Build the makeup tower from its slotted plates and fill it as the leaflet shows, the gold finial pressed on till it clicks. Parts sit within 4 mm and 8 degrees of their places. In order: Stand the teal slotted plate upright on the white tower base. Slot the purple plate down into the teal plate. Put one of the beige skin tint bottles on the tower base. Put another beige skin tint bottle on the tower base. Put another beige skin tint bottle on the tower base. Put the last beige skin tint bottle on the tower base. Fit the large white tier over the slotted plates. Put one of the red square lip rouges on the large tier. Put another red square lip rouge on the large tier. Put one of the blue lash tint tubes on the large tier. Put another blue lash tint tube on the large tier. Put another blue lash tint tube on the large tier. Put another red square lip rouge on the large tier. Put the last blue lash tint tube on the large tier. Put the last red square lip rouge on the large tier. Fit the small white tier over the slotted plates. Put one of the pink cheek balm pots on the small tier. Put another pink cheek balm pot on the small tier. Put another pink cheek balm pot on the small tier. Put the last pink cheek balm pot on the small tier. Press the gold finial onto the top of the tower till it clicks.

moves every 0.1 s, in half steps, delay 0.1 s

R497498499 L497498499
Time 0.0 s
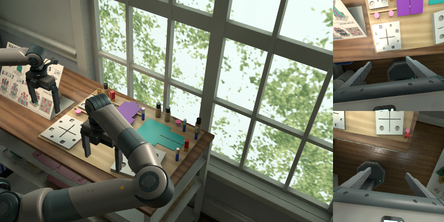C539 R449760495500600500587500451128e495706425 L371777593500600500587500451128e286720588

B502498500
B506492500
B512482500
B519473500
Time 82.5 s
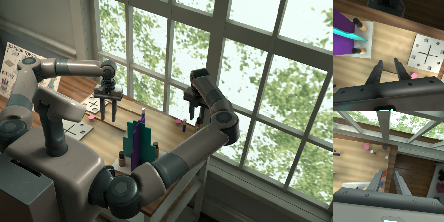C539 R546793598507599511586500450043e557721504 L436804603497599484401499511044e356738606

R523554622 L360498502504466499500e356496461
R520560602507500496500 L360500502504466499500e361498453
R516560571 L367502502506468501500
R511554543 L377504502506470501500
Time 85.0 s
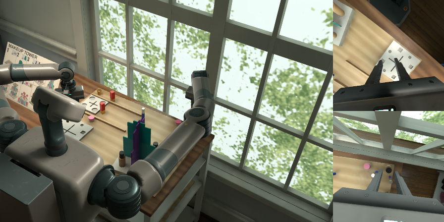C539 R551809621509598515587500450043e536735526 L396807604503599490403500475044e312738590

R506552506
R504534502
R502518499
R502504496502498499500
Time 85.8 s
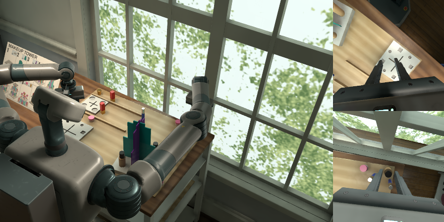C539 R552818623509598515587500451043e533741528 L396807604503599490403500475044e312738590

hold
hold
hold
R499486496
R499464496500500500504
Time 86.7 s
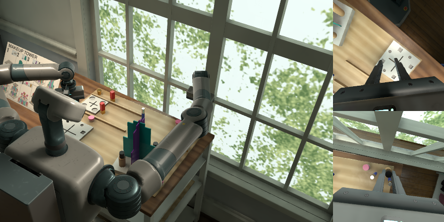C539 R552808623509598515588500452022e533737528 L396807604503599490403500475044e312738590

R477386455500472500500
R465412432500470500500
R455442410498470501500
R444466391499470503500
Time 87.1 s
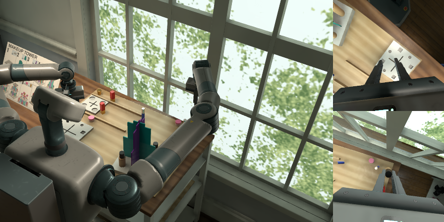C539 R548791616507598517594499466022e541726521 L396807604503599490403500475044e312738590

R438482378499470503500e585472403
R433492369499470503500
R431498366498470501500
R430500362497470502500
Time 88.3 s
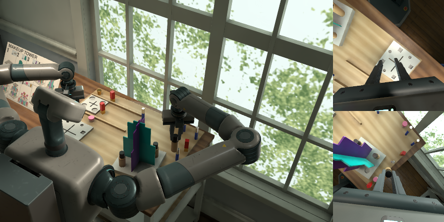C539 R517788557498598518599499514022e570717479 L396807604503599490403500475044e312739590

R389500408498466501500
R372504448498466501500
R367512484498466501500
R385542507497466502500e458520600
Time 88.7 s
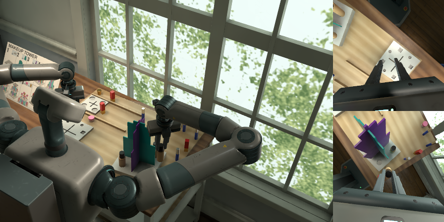C539 R500788544495598517595499532022e570715478 L396807604503599490403500475044e312738590

R412572512499468503500e466540583
R448592508499474503500
R477594501501482502500
R492578498
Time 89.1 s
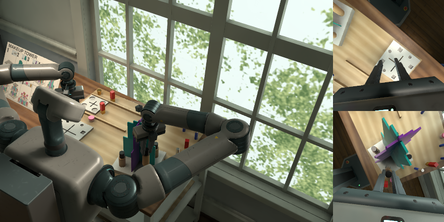C539 R486799546492599515588500548022e564719492 L396807605503599490403500475044e312739590

R499560496
R499540498
R501528497
R501516497
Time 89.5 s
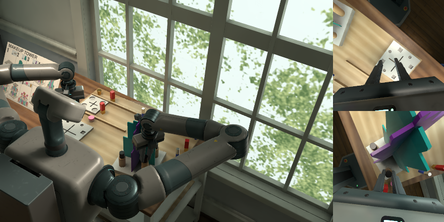C539 R486809546491598515587500550022e564727494 L396807604503599490403500475044e312739590

R501508497
hold
hold
hold
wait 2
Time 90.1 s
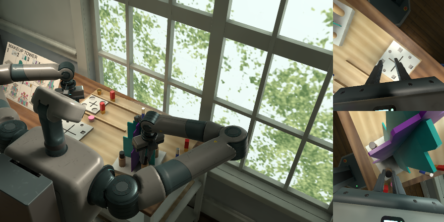C539 R486811546491598515587500550022e564729494 L396807604503599490403500475044e312739590

R502498499
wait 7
R501500497
R502506499
R504510499
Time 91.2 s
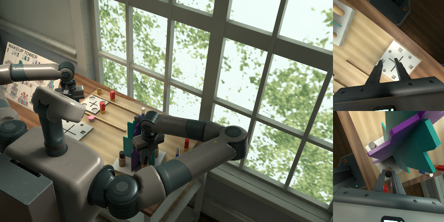C539 R486811546491598515587500550022e564729494 L396807604503599490403500475044e312739590

R504512499
R502510499
R501510497
R501510497
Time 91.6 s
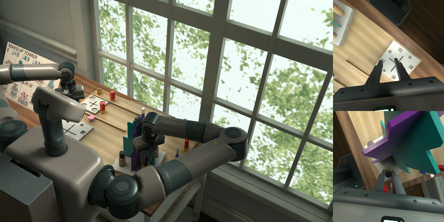C539 R486813546491598515587500550022e565731494 L396807604503599490403500475044e312739590

R501510497
R501508497
hold
hold
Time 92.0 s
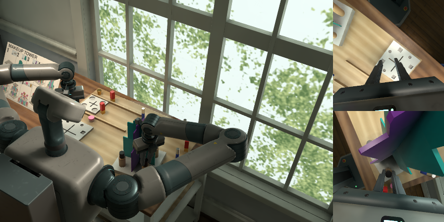C539 R486814546491598515587500550022e565732494 L396807604503599490403500475044e312739590

hold
R501500497500500500521
hold
hold
hold
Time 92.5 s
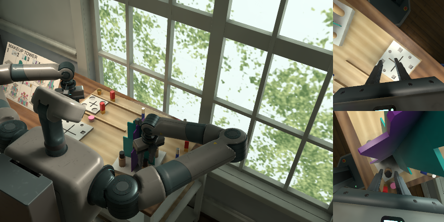C539 R486815546491599515587500550043e565732494 L396807604503599490403500475044e312739590

R501494497
R501476494
R503454491e503466491
R507428488e505448482
R507408488e506434477
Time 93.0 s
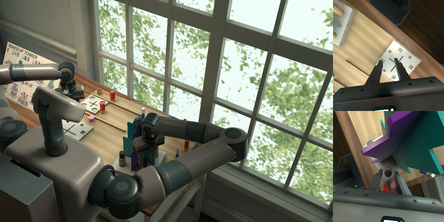C539 R487812546491599515587500550043e565730494 L396807604503599490403500475044e312738590

R505388489
R503372493
R499362496
R501356497e492418477
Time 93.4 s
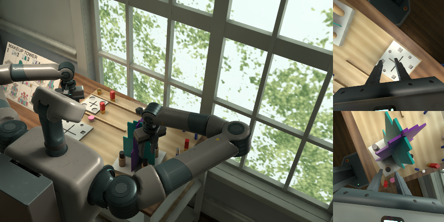C539 R487796544491598515587500550043e565719490 L396807604503599490403500475044e312739590

R501356497e489418476
R501356497e486418476
R501360497e485424477
R499368496e482432481
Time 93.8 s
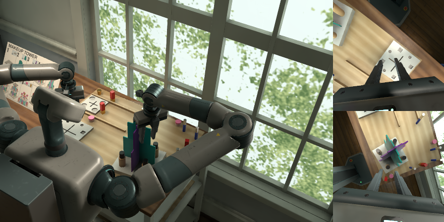C539 R488774545491598515587500550043e564706486 L396807604503599490403500475044e312739590

R499384496e485444484
R499406496e485456488
R501440497
R501468497
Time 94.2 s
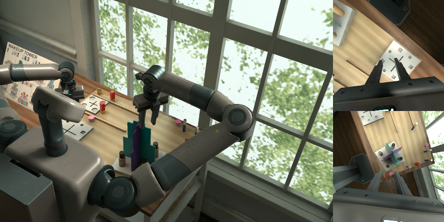C539 R487754544491598515587500550043e561696483 L396807604503599490403500475044e312738590

hold
hold
hold
B500501500
B500508500
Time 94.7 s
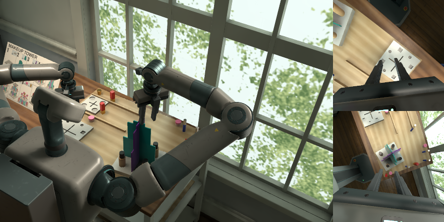C539 R488751544491599515587500550043e560694483 L396807604503599490403500475044e312739590

B500522500
B499538500
B499552500
B499559500
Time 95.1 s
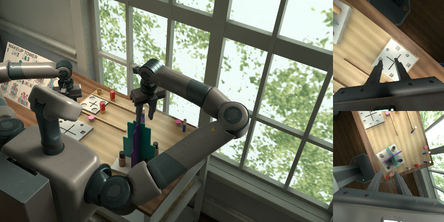C539 R482751547490598515587501550043e553694486 L391806607502600491403500475044e305739594

B499561500
B499557500
B499548500
B499534500
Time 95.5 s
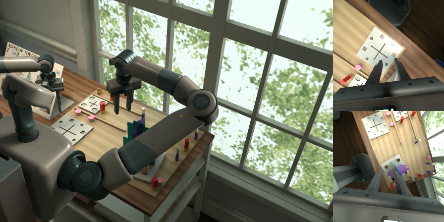C539 R459751560492599515587500550043e532694498 L368807620503599490403500475044e284739606

B499518500
hold
hold
hold
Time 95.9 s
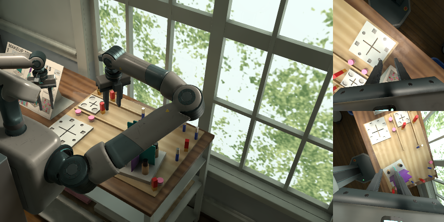C539 R451751565492599515587500550043e524694502 L360807625503599490403501475044e276739611

hold
hold
hold
hold
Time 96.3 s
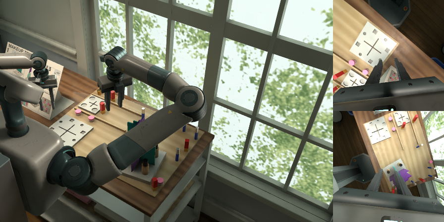C539 R451751564491599515587500550043e524694503 L360807624503599490403500475044e276739610

hold
hold
hold
hold
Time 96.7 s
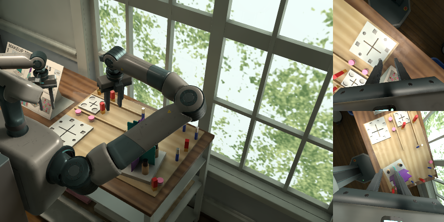C539 R451751564491599515587500550043e524694503 L360807624503599490403500475044e276739610

R496506501500508500540 L499502498501492502540
R492516506500518500540 L500508500501484502540
R484528513497532499540 L500514500504472502540
R479536516497542499527 L499520503504464502534
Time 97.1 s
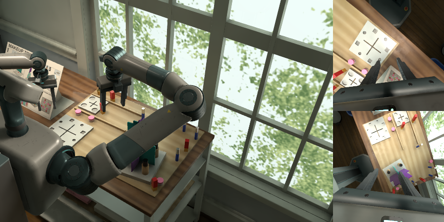C539 R451751565492599515588500547083e524694503 L360807625503600490404500472076e276739610

R474542519497548499500 L499524503505458504500
R473546520497550499500e468490543 L498526504505454504500
R473546520497552499500e467488544 L498526504505452504500
R473548520497552499500 L499526503505452504500
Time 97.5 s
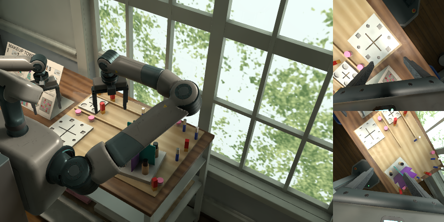C539 R447758568496599515597501524110e520692509 L360811625503600493412499452110e276740610

R473546520497552499500 L498526504507452503500
R473548520497552499500 L499526503505452504500
R473548520497552499500 L498528504505452504500
R473548520497552499500 L498530504505454504500
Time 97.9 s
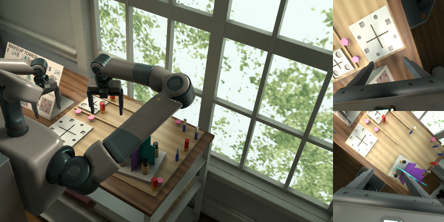C539 R443766572500599513600500496110e514691517 L360816626502600497428499431110e275742610

R473546520498552501500e460502548 L498544504505460504500
R473546520498552501500e459502546 L498558501504470502500
R473546520498552501500e459504546 L500562500504480502500
R472548519498552501500e459510546 L502556499
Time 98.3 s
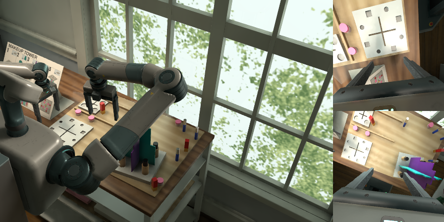C539 R438773576504599511595500467110e507691525 L359822627500600499446499416110e276744611

R470548520499552503500e460514545 L502536499
R470546520499552503500e462516544
R472546519498552504500e462518544
R470546520498552504500
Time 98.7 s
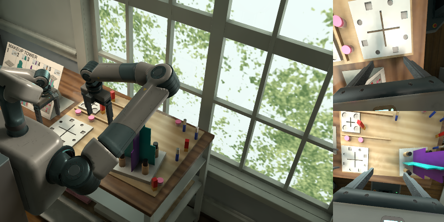C539 R434781579506600508581500442110e501692532 L359830627500600500450500414110e277747611

R473548520498552504500
R471548522499552503500
R471546522499552503500
R470546520498552501500
